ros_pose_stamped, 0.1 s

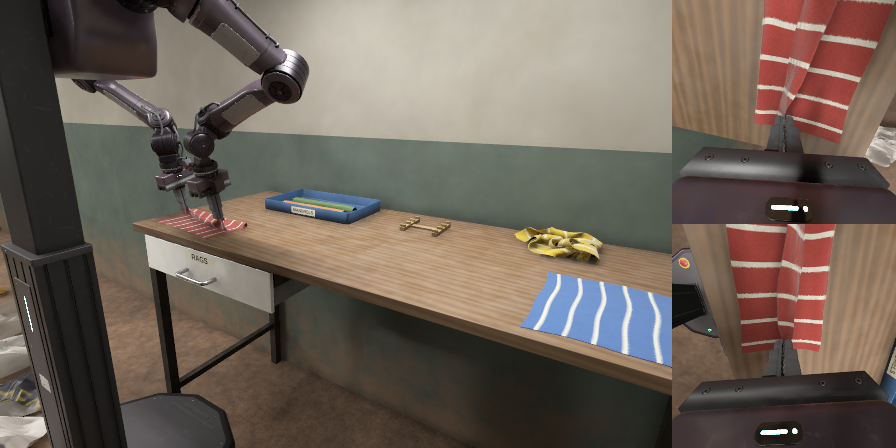R 301 -54 904, 20 -1 -98, 98 0 20, 2. L 344 166 891, 20 0 -98, -98 0 -20, 2. Base. Camera -428 -956 1202, 80 53 -28, 56 -83 0
right_pose: {position: {x: 0.3010, y: -0.0539, z: 0.9043}, orientation: {x: 0.705, y: 0.702, z: 0.069, w: 0.073}}
right_gripper: {position: 0.0020}
left_pose: {position: {x: 0.3443, y: 0.1656, z: 0.8906}, orientation: {x: -0.705, y: 0.702, z: -0.071, w: 0.073}}
left_gripper: {position: 0.0024}
base: {forward: 0.0000, left: 0.0000, turn_left: 0.000}

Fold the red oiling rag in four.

right_pose: {position: {x: 0.2924, y: -0.0530, z: 0.8958}, orientation: {x: 0.702, y: 0.705, z: 0.073, w: 0.071}}
right_gripper: {position: 0.0000}
left_pose: {position: {x: 0.3379, y: 0.1663, z: 0.8839}, orientation: {x: -0.704, y: 0.702, z: -0.071, w: 0.075}}
left_gripper: {position: 0.0000}
